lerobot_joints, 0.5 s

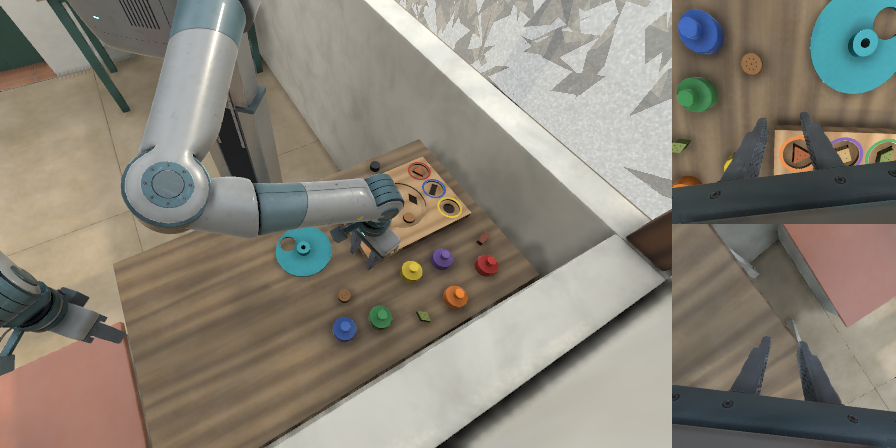R joints 75 0 -100 62 -99 75 -112, 656 73 99, 0 0 -100, -5 -100 0, 38. L joints 75 1 117 114 115 74 20, 340 557 68, 1 -2 -100, -61 -79 1, 47. Torso joints 893. Base. Camera 681 547 804, -49 -9 -87, -23 97 3
{"right_j1.pos": 75.5, "right_j2.pos": -0.1, "right_j3.pos": -99.6, "right_j4.pos": 62.2, "right_j5.pos": -99.0, "right_j6.pos": 74.8, "right_j7.pos": -112.5, "right_grip.pos": 30, "left_j1.pos": 75.3, "left_j2.pos": 1.2, "left_j3.pos": 117.4, "left_j4.pos": 113.9, "left_j5.pos": 115.5, "left_j6.pos": 73.7, "left_j7.pos": 19.9, "left_grip.pos": 36, "t1.pos": 893.2, "forward.pos": 0.0, "left.pos": 0.0, "turn_left.pos": 0.0}

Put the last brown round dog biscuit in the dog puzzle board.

{"right_j1.pos": 75.5, "right_j2.pos": -0.1, "right_j3.pos": -99.7, "right_j4.pos": 62.2, "right_j5.pos": -99.0, "right_j6.pos": 74.8, "right_j7.pos": -112.4, "right_grip.pos": 30, "left_j1.pos": 76.7, "left_j2.pos": -4.2, "left_j3.pos": 118.4, "left_j4.pos": 103.0, "left_j5.pos": 111.6, "left_j6.pos": 65.7, "left_j7.pos": 40.4, "left_grip.pos": 36, "t1.pos": 893.2, "forward.pos": 0.0, "left.pos": 0.0, "turn_left.pos": 0.0}
